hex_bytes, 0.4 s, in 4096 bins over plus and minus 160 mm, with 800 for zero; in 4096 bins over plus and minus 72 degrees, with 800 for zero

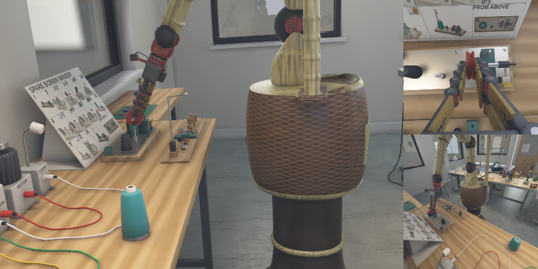R -252 350 1605, -46 88 6, 11 -2 99, 15. Base. Camera 471, -2 28 96, 100 7 0

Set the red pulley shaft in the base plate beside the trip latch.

7E980B83F80580A802EFE800800800
